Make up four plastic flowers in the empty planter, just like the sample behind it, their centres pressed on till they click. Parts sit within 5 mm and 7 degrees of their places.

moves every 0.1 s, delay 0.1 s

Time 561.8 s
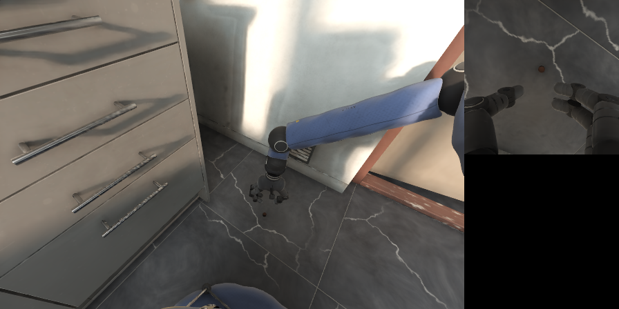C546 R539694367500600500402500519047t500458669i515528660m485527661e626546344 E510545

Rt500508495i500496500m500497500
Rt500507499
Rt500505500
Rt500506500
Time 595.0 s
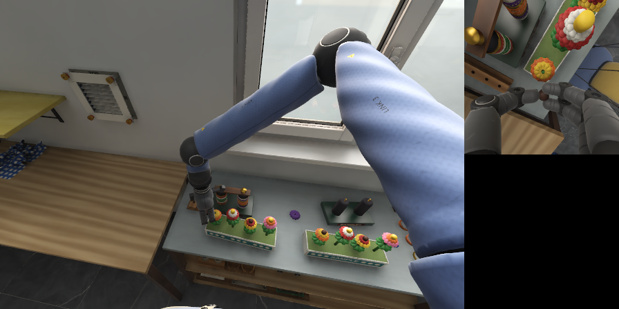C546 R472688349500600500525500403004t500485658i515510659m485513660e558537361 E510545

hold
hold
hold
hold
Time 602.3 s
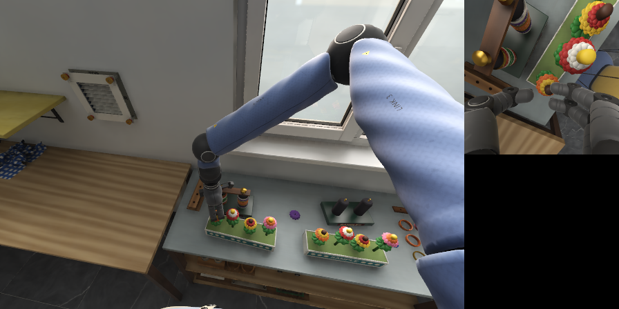C546 R481689352500600500525500403025t500475658i515523660m485523660e566536361 E510545

R500509497
R499510500
R499509500
hold
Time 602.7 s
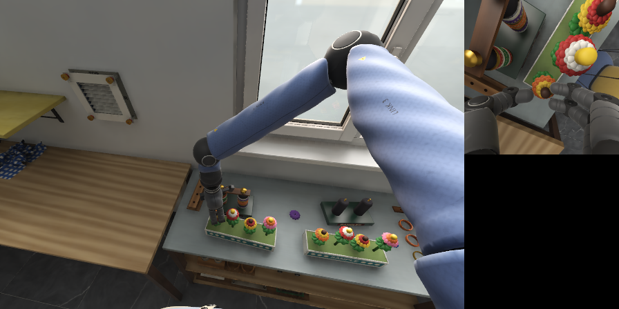C546 R481693352500600500525500403025t500475658i515523660m485523660e566540361 E510545

R499501498
hold
hold
hold
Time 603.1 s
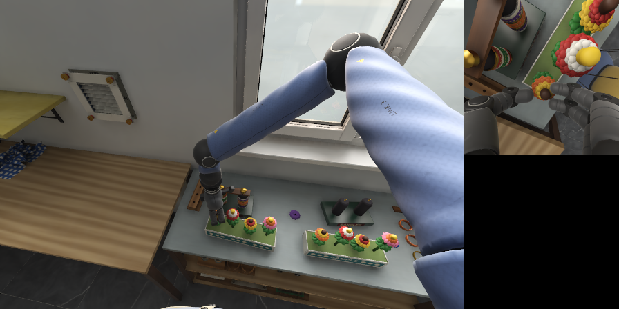C546 R481693351500600500525500403025t500475658i515523660m485523660e566540361 E510545

Rt500504500i500495500m500495500
hold
Rt500504500i500495500m500495500
Rt500503500i500495500m500495500
Rt500503500i500495500m500495500
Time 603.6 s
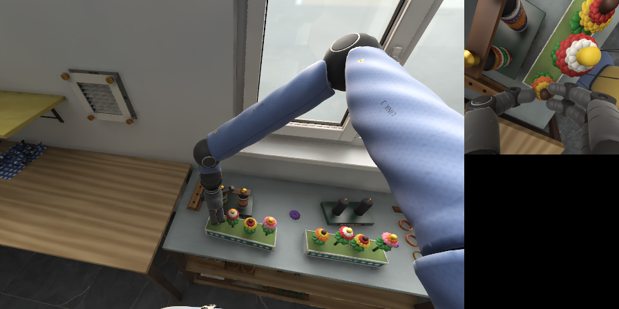C546 R481693351500600500525500403015t500480658i515517660m485517660e566540361 E510545

Rt500503500i500495500m500495500
Rt500504500i500495500m500495500
Rt500504500i500495500m500495500
Rt500499500i500495500m500498500
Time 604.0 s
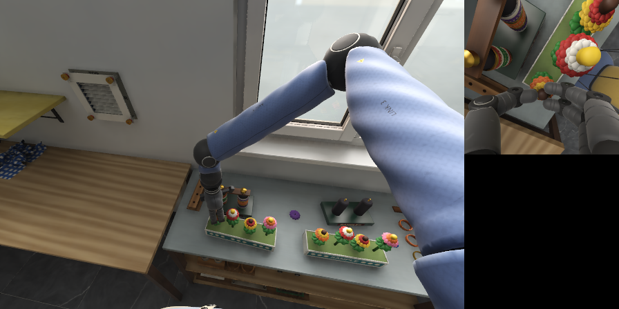C546 R481693351500600500525500403007t500483659i515512661m485512661e566540361 E510545

Rt500500499i500499499m500499499
Rt500502498m500499498
hold
Rt500504499i500498499m500498499
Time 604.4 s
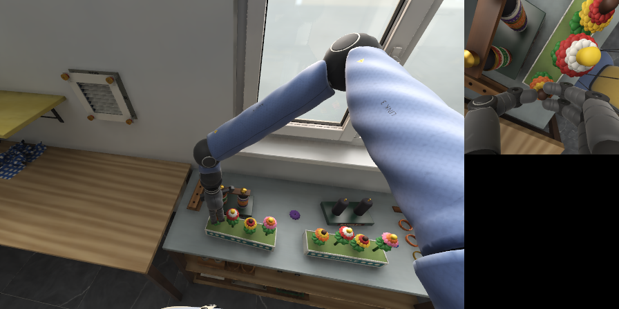C546 R481693351500600500525500403007t500482658i515512660m485512660e566540361 E510545

hold
hold
Rm500497499
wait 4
R499498500
R499497500
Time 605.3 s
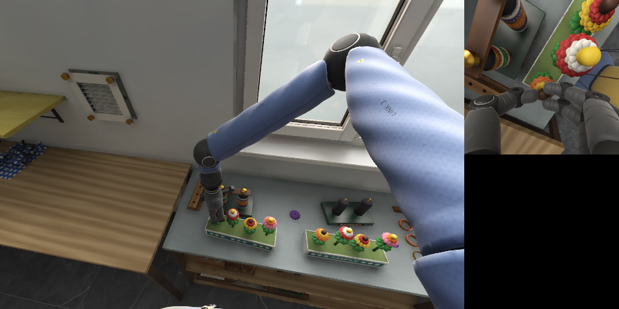C546 R481693352500600500525500403006t500483658i515512660m485512660e566540361 E510545

R499496500
R499496500
hold
hold
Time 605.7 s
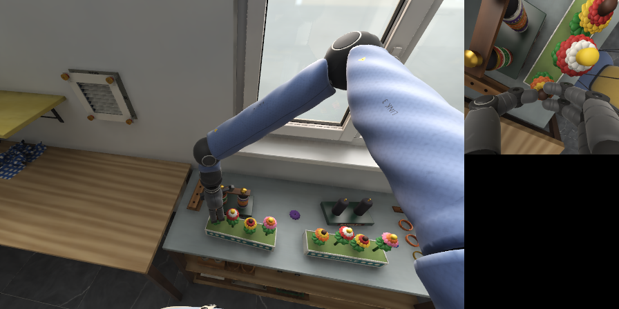C546 R481692352500600500525500403006t500483658i515512660m485512660e566539361 E510545

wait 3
R499500499e498499500
R499501499
R499502499
hold
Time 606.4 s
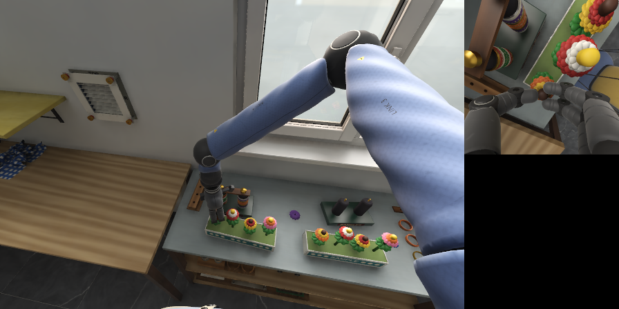C546 R481693352500600500525500403006t500483659i515512660m485512660e566539361 E510545

hold
hold
R498499499
Rt500501499i500499499m500499499
Rt500500499i500499500m500499500
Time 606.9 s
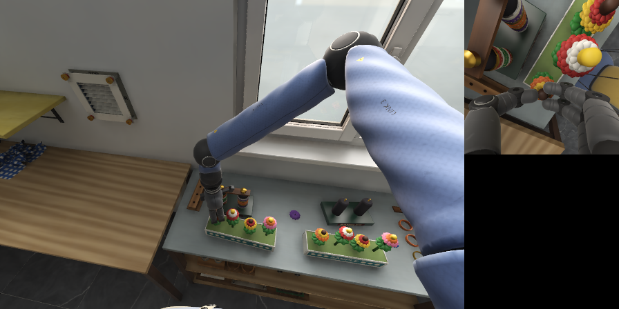C546 R481693352500600500525500403006t500483659i515512660m485512660e566539361 E510545

Rt500498500i500502500m500502500
Rt500497500i500503500m500503500
Rt500496500i500505500m500504500
Rt500495500i500508500m500508500
Rt500498500i500506500m500506500
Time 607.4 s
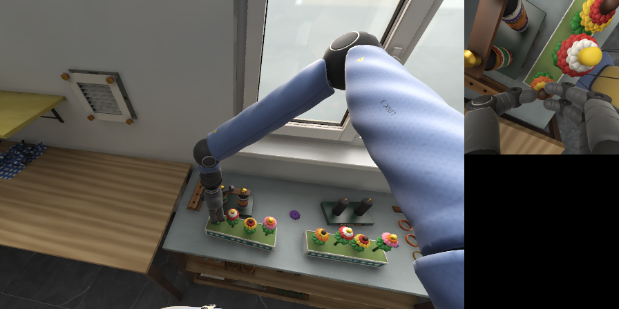C546 R481693352500600500525500403014t500479659i515516660m485515660e565539361 E510545

hold
hold
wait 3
R499493499t500493500i500508500m500508500
R499485499t500485501i500515501m500515501
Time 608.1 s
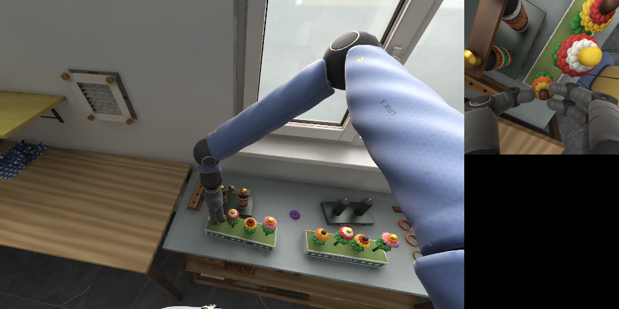C546 R481693352500600500525500403020t500478658i515521660m485520660e565539361 E510545

R500479499t500487502
R501476498
R503468495
R507460490t500499500e513470494
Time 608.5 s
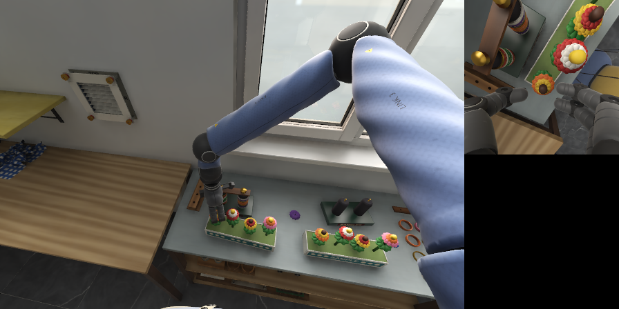C546 R482684351500600500525500403048t500464660i515535661m485534661e569531360 E510545

R511455486e515462491
R513454483
R515454482
R515453482
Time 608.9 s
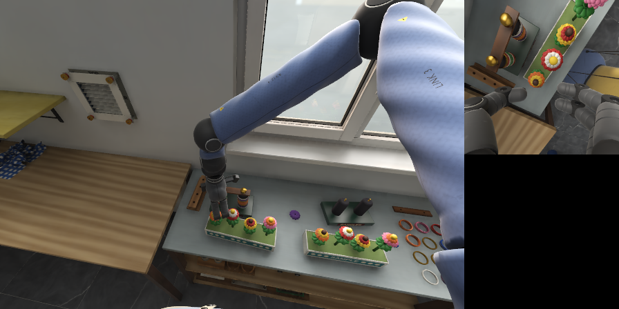C546 R486668347500600500525500403049t500463660i515535661m485535661e574519357 E510545

R514458483
R511464485e516472488
R508475488
R505486492
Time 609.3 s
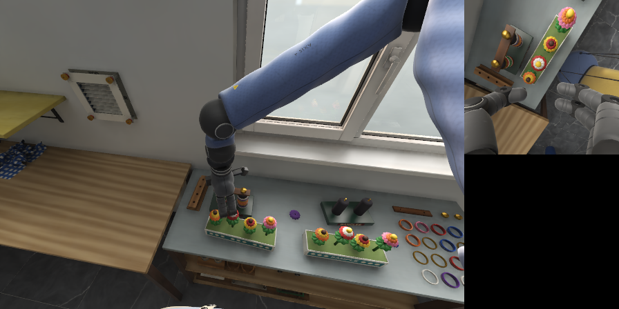C546 R492649339499600500525501403049t500463660i515535661m485535661e583503351 E510545

R502495496
hold
R499499499
hold
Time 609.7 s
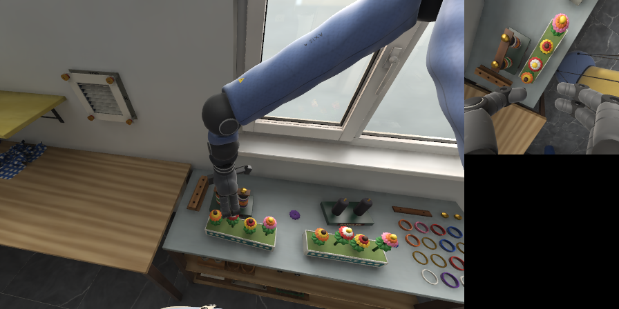C546 R493647338500600500525500403049t500463660i515535661m485535661e584503350 E510545

hold
hold
R498499499
hold
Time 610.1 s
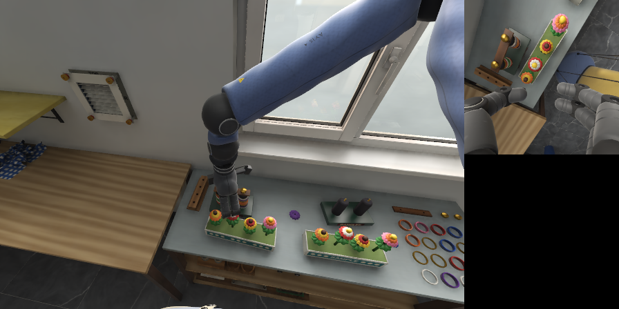C546 R494647338500600500525500403049t500463660i515535661m485535661e584503350 E510545

hold
hold
hold
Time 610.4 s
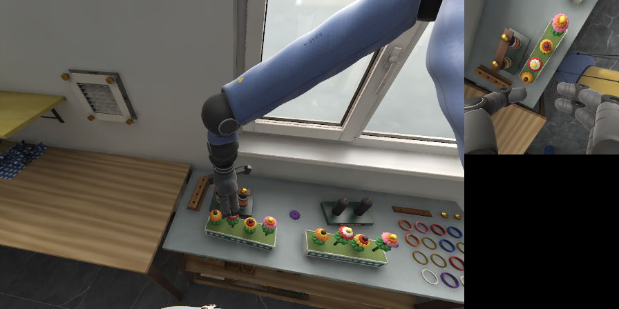C546 R493647338500600500525500403049t500463660i515535661m485535661e584503350 E510545

hold
hold
hold
hold
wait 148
done
